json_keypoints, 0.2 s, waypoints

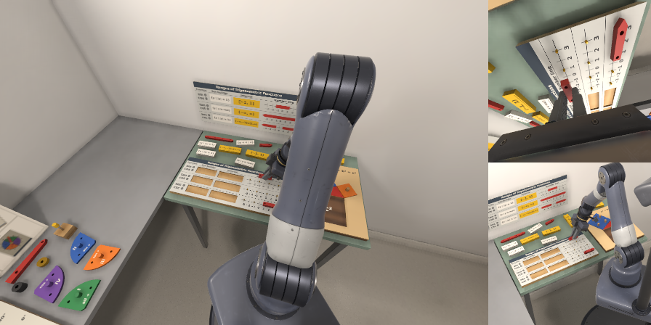R 406 -165 78, 27 33 -90, -77 63 0, 13. Base. Camera 11 120 719, 59 -28 -76, -42 -91 0
{"arm": {"points": [373.5, -204.9, 186.1, 419.0, -175.5, 77.7, 393.7, -154.7, 77.7]}, "base": [0.0, 0.0, 0.000]}

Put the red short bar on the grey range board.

{"arm": {"points": [373.4, -204.7, 160.1, 414.2, -171.5, 51.7, 398.6, -158.7, 51.7]}, "base": [-0.3, -0.3, 0.000]}
